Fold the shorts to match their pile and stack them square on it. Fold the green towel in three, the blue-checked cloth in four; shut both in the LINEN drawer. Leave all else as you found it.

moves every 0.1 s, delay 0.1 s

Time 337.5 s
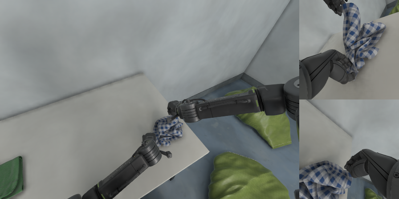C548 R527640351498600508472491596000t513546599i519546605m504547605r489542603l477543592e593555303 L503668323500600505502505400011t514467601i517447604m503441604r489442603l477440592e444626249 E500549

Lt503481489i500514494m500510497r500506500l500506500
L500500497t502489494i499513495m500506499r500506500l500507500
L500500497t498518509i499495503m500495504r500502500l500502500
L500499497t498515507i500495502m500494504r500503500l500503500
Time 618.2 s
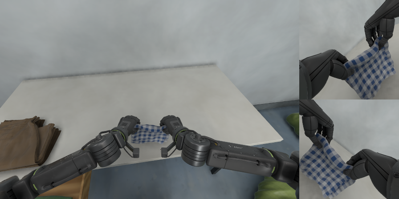C545 R514620329478591536478460589001t515533604i519546606m504546605r490541602l477542592e604593277 L486620329522591536481540411001t514464603i517450605m503452605r489455603l477455592e404607263 E500546

hold
hold
hold
hold
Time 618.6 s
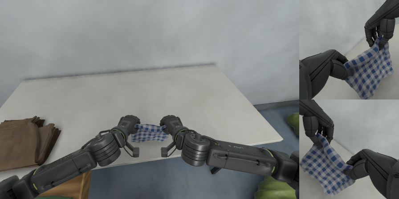C545 R514620330478591536478460589001t515533604i519546606m504546605r490541602l477542592e604593278 L486620329522591536481541411001t514464603i517450605m503452605r489455603l477455592e404607263 E500546

R500499499
hold
hold
hold
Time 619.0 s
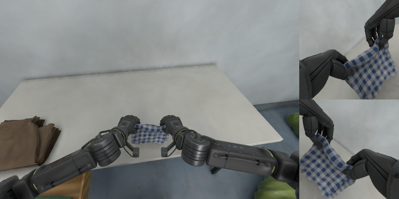C545 R514620330478591536478460589001t515533604i519546606m504546605r490541602l477542592e604593278 L486620329522591536481541411001t514464603i517450605m503452605r489455603l477455592e404607263 E500546

hold
hold
hold
hold
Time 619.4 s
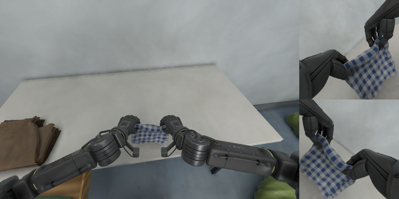C545 R514620330478591536478460589001t515533604i519546606m504546605r490541602l477542592e604593278 L486620329522591536481541411001t514464603i517450605m503452605r489455603l477455592e404607263 E500546

hold
hold
hold
hold
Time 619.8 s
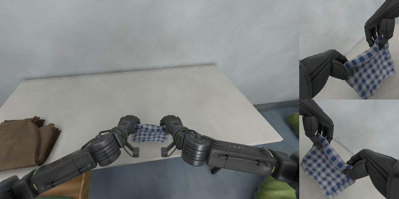C545 R514620330478591536478460589001t515533604i519546606m504546605r490541602l477542592e604593278 L486620329522591536481541411001t514464603i517450605m503452605r489455603l477455592e404607263 E500546

hold
hold
hold
hold
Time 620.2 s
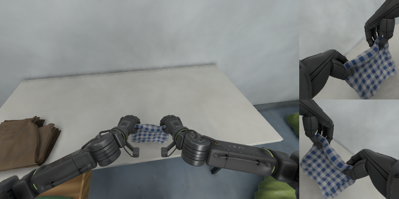C545 R514620330478591536478460589001t515533604i519546606m504546605r490541602l477542592e604593278 L486620329522591536481541411001t514464603i517450605m503452605r489455603l477455592e404607263 E500546

hold
hold
hold
hold
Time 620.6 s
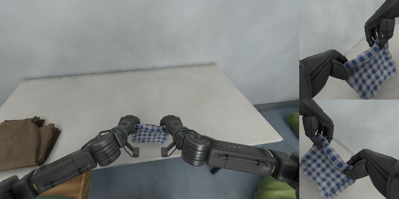C545 R514620330478591536478460589001t515533604i519546606m504546605r490541602l477542592e604593278 L486620329522591536481541411001t514464603i517450605m503452605r489455603l477455592e404607263 E500546

B495501501
B484505504
B469510508
B457513511
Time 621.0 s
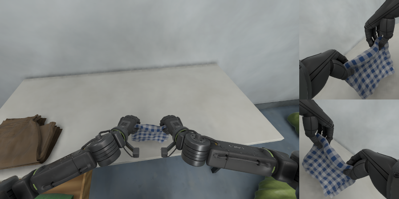C546 R514621328478591535478460589001t515533604i519546606m504546605r490541602l477542592e603592276 L486621328522591536480540410001t514464603i517450605m503452605r489455603l477455592e404607263 E500546

B449515512
L498499497500500500500 B447516512
B451515512
B461511510
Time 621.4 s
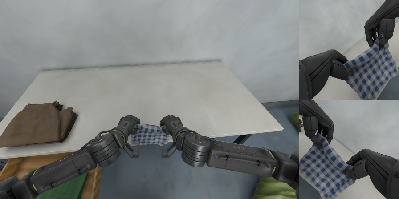C545 R514620330478591536478459589001t515533604i519546606m504546605r490541602l477542592e605593281 L486620329522590537481541411001t514464603i517450605m503452605r489455603l477455592e405608267 E500546

B475507506
B490504502
B499506501
B501513501
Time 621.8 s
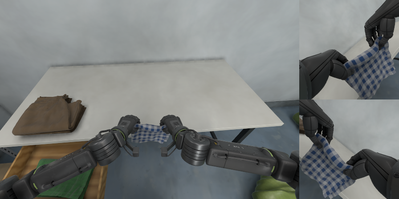C545 R514620330478591536478459589001t515533604i519547606m504546605r490541602l477542592e604593279 L486620330522590537481541411001t514464603i517450605m503452605r489455603l477455592e404607265 E500546

B499523501
B496533501
R495497495 B495542501
B494549502
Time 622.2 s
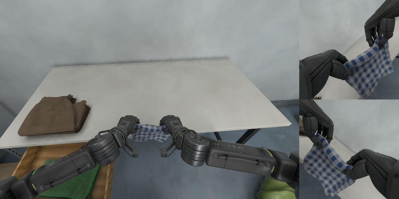C545 R513620329478591536478460589001t515533604i519547606m504546605r490541602l477542592e602593277 L485620329521591536480540410001t514464603i517450605m503452605r489455603l477455592e402607262 E500546

B494555502
B494560502
B494564502
B493566503
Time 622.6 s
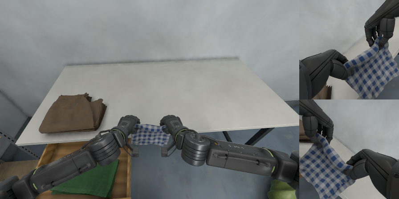C545 R514620330478591536478460589001t515533604i519547606m504545605r490541602l477542592e607592278 L486620329522591536480540411001t514464603i517450605m503452605r489455603l477455592e407607264 E500546

B493568503
B493569503
B493567503
B493564503
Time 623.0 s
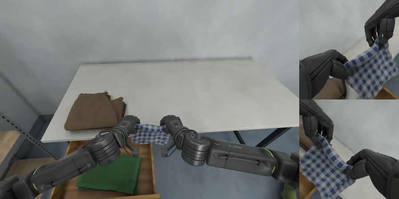C545 R514620330478591536478460589001t515533604i519547606m504545605r490541602l477542592e608592278 L486620329522591536480540411001t514464603i517450605m503452605r489455603l477455592e408607264 E500546

B494560502
B494556502
B495549502
B496542502
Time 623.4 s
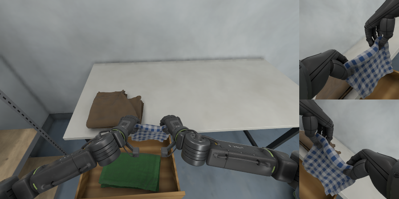C545 R514620330478591536478460589001t515533604i519547606m504545605r490541602l477542592e607592278 L487620329522591536481540411001t514464603i517450605m503452605r489455603l477455592e407607264 E500546

B497534501
B497525501
B498515500
B499506500
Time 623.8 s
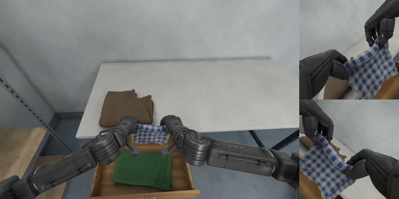C545 R515620330478591536478460589001t515533604i519547606m504545605r490541602l477542592e606592277 L487620329522591536481540411001t514464603i517450605m503452605r489455603l477455592e406607264 E500546

hold
hold
hold
hold
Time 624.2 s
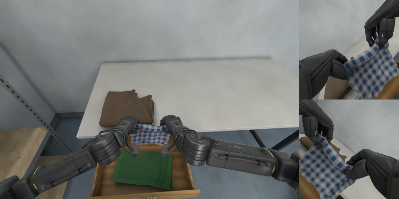C545 R514620330478591536478460589001t515533604i519547606m504545605r490541602l477542592e603592277 L486620329522591536480540411001t514464603i517450605m503452605r489455603l477455592e403607263 E500546

hold
hold
hold
hold
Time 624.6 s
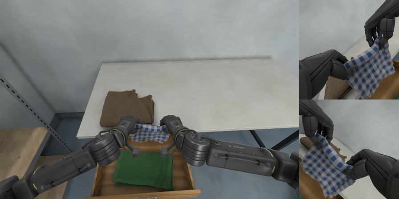C545 R514620330478591536478460589001t515533604i519547606m504545605r490541602l477542592e604592278 L486620329522591536480540411001t514464603i517450605m503452605r489455603l477455592e404607263 E500546

hold
hold
hold
hold
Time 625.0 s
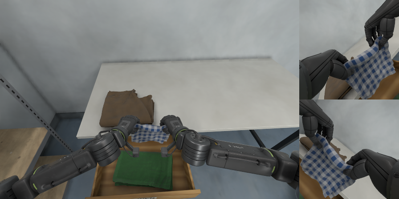C545 R514620330478591536478460589001t515533604i519547606m504545605r490541602l477542592e604592278 L486620329522591536480540411001t514464603i517450605m503452605r489455603l477455592e404607263 E500546

R499503500 L499504500
R498508500501501500500 L498508501501501500500
R497515501501502500500 L496515503
R495520502501502500500 L495519504501502500500
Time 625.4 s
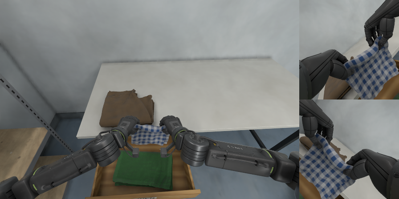C545 R514622330478591536479459589001t515533604i519547606m504545605r490541602l477542592e603593277 L486622330522591536480541411001t514464603i517450605m503452605r489455603l477455592e404607263 E500546

R494523503501502500500 L494523505501502499500
R494523503502502500500 L493524505502502499500
R494523502502503501500 L493523505
R493523502 L493523505502502500500
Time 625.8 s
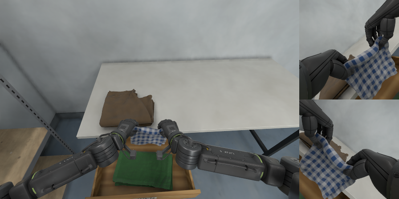C545 R512630331479590538481458589001t515533604i519547606m504545605r490541602l477542592e600598276 L484630332523590537478542412001t514464603i517450605m503452605r489455603l477455592e402608260 E500546

R493523503501503500500e488512499 L493522505502502500500
R492522504502503500500e487511501 L492523506502502500500
R491522504502503500500 L491522507502502500500
R490522504502503500500 L490522508502502500500
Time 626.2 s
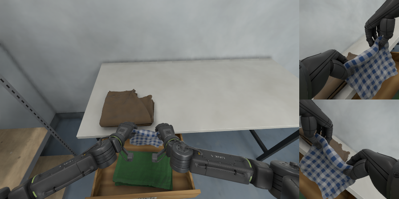C545 R509638333480589541485456589001t515533604i519547606m504545605r490541602l477542592e596602275 L481638334524589539476544413001t514464603i517450605m503452605r489455603l477455592e401608257 E500546

R490521504502503499500 L490521507502503500500
R490522503502503499500 L490522506
R491522502 L491522504502502500500
R492523500502502500500 L492523502501502500500e501502496
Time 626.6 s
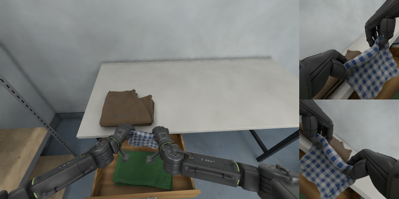C545 R506646335482588543487454588001t515533604i519547606m504546605r490541602l477542592e590607275 L478646337526588540474546415001t514464603i517450605m503452605r489455603l477455592e401608255 E500546

R494524498501502500500 L494524500501502500500e503503496
R495524496501502500500 L495524499
R498521493500502500500 L498521495500501500500
R500516489499501500500 L500516491499501501500
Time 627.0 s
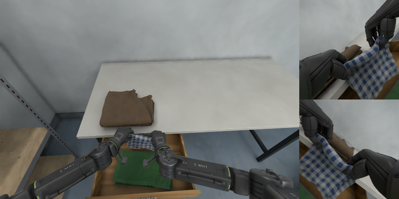C545 R503655334483588545489453588001t515533604i519547606m504546605r490541602l477542592e585611273 L476655337527588540472547416001t514464603i517450605m503452605r489455603l477455592e402610253 E500546

R502511483498500500500e502503494 L503511483498501501500
R504509477497500499500e505501493 L503509477498501502500
R504509475496500499500e506501492 L504509474497501502500
R504509475496500499500e505502491 L504509475496501502500
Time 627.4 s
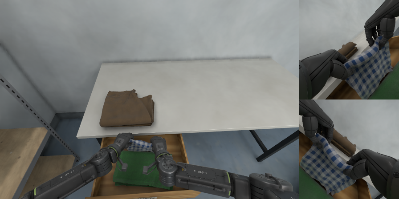C545 R504659328484589543490456589001t515533604i519547606m504545605r490541602l477542592e585613270 L476659332526589538470545416001t514464603i517450605m503452605r489455603l477455592e402611249 E500546

R503512477495499499500 L504511477495500503500
R503512479494499498500 L503512480495500503500
R502513482494499498500 L503513482495500503500
R502512485495500498500 L502512484496501503500
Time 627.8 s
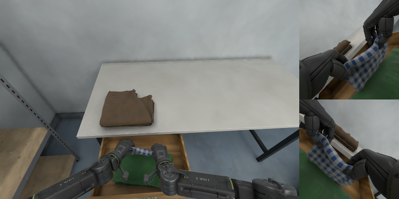C545 R505663321485592537488461592001t515533604i519547606m504545605r490541602l477542592e587614267 L478663324523592533469539413001t514464603i517450605m503452605r489455603l477455592e402612246 E500546

R502510488496500499500 L502510488497501502500
R501507491497500499500 L501507491497500502500
L501504495498500501500
R500502497
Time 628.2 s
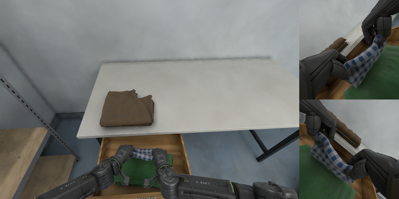C545 R506667317486594532488466593001t515533604i519547606m504545605r490541602l477542592e587614265 L478667320521593529467534412001t514464603i517450605m503452605r489455603l477455592e402612245 E500546

L500500499
hold
hold
R501501497 L500501497
R501503495499500500500 L501503494499500501500
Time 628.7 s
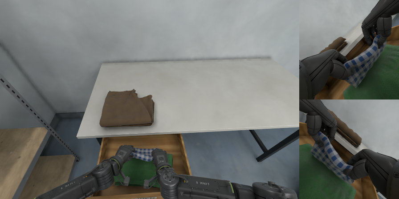C545 R506667316487594532487466593001t515533604i519546606m504545605r490541602l477542592e587615265 L478667320521594528467534412001t514464603i517450605m503452605r489455603l477455592e402612245 E500546

R501506491497500500500 L501506491498501501500
R501508488496500499500 L502508489496501502500
R502510486496500499500 L501510487496501502500
R502510486496501499500 L502510487496501502500
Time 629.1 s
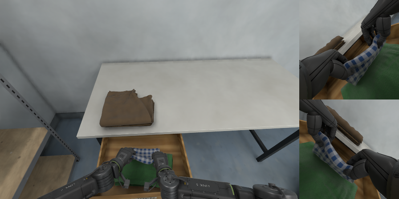C545 R506669314487595530487469594001t515533604i519546606m504545605r490541602l477542592e587615264 L478669317520594526466532411001t514464603i517450605m503452605r489455603l477455592e402612245 E500546

R502510486495501499500 L501511487496501502500
R501510486495501499500e499501499 L502511487496501502500
R501511487495500499500 L502511487495501502500
R501511487495500499500 L502510487495501502500
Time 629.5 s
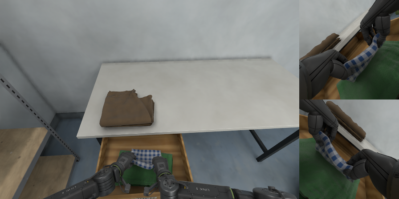C545 R506674309489596524488475596001t515533604i519546606m504545605r490541602l477542592e587616262 L479674312518596520464526410001t514464603i517450605m503452605r489455603l477455592e403613244 E500546

R501511487495500499500 L501510487496501503500
R501510486495500499500 L501510487496501503500
R502510487495500498500 L502511487496501503500
R502511487495500498500 L502511488496501503500
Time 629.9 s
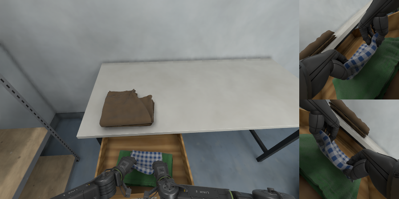C545 R507678304490598518488481597001t515532604i519546606m504545605r490541602l477542592e586616261 L479678308515598515462520409001t514464603i517450605m503452605r489455603l477455592e403613244 E500546

R501510488495500499500 L502510489496501503500
R501509489496500499500 L501508490496501502500e500500504
R501506492497500499500 L501506492e500499504
R501505494 L500504494498500501500e500499503
